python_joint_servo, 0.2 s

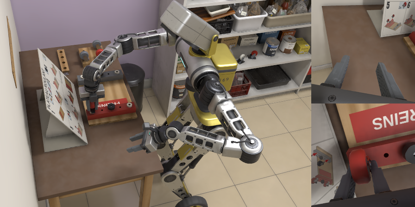R joints 81 4 -79 60 -103 94 140, 529 -3 901, 1 0 -100, -100 -8 -1, 26. L joints 103 103 -110 137 -115 37 22, 402 305 970, 73 -30 -61, -37 -93 0, 50. Torso joints 378. Base. Camera 628 1261 2169, -22 -68 -70, -97 23 8
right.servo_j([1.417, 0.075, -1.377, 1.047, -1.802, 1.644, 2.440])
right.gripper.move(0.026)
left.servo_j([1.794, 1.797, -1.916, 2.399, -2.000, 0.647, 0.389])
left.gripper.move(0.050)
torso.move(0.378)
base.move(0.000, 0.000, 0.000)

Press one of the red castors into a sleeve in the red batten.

right.servo_j([1.382, 0.068, -1.396, 1.022, -1.819, 1.604, 2.426])
right.gripper.move(0.016)
left.servo_j([1.794, 1.785, -1.918, 2.389, -1.998, 0.646, 0.391])
torso.move(0.377)
